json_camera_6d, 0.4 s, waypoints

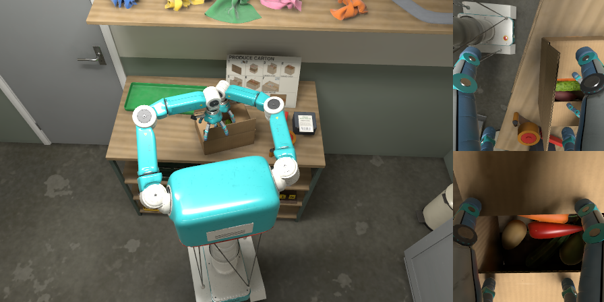R -23 -188 1908, -1 53 85, -49 74 -47, 126, tips 0 -73 123, 72 0 123, 0 73 123, -73 0 123. L -62 -111 1662, 0 54 84, -88 -41 26, 126, tips 0 73 123, 73 0 123, 0 -72 124, -73 0 123. Base. Camera 1642, 0 -54 -84
{"right": {"position": [-0.023, -0.188, 1.908], "rotation": [0.874, 0.415, -0.254, -0.486, 0.739, -0.467], "gripper": 0.126, "thumb": [0.000, -0.073, 0.123], "index": [0.072, 0.000, 0.123], "middle": [0.000, 0.073, 0.123], "ring": [-0.073, 0.000, 0.123]}, "left": {"position": [-0.062, -0.111, 1.662], "rotation": [-0.480, 0.740, -0.472, -0.877, -0.405, 0.257], "gripper": 0.126, "thumb": [0.000, 0.073, 0.123], "index": [0.073, 0.000, 0.123], "middle": [0.000, -0.072, 0.124], "ring": [-0.073, 0.000, 0.123]}, "base": [0.000, 0.000, 0.000]}

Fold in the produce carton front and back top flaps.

{"right": {"position": [-0.022, -0.188, 1.910], "rotation": [0.873, 0.417, -0.253, -0.487, 0.741, -0.463], "gripper": 0.126, "thumb": [0.000, -0.072, 0.124], "index": [0.073, 0.000, 0.124], "middle": [0.000, 0.072, 0.124], "ring": [-0.073, 0.000, 0.124]}, "left": {"position": [-0.037, -0.047, 1.716], "rotation": [-0.481, 0.738, -0.473, -0.877, -0.403, 0.262], "gripper": 0.126, "thumb": [0.000, 0.072, 0.123], "index": [0.072, 0.000, 0.123], "middle": [0.000, -0.072, 0.124], "ring": [-0.073, 0.000, 0.123]}, "base": [0.000, 0.000, 0.000]}
